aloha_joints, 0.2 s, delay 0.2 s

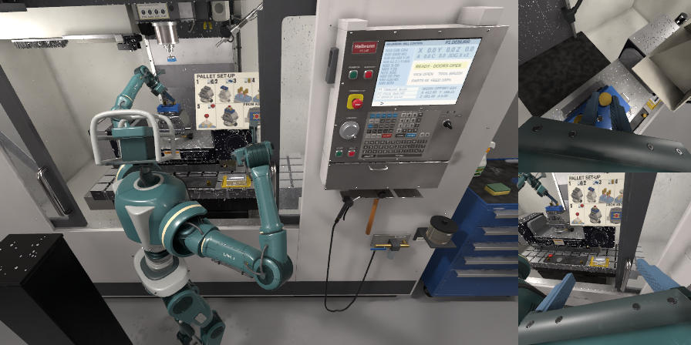R joints 104 77 -43 118 -53 72 -6, 334 -210 1453, 52 76 -40, 85 -50 17, 110. L joints -13 129 11 39 -38 87 -36, 443 624 1424, 59 -6 -81, -9 -100 0, 21. Torso joints 491. Base. Camera -171 -826 1886, 55 63 -55, 74 -67 -3
[-0.224, 2.249, 0.200, 0.688, -0.665, 1.517, -0.628, 0.19, 1.822, 1.346, -0.744, 2.056, -0.930, 1.258, -0.098, 1.00, 0.491, 0.000, 0.000, 0.000]

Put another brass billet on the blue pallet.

[-0.175, 2.222, 0.175, 0.767, -0.689, 1.477, -0.606, 0.00, 1.822, 1.346, -0.744, 2.057, -0.930, 1.258, -0.097, 1.00, 0.491, 0.000, 0.000, 0.000]
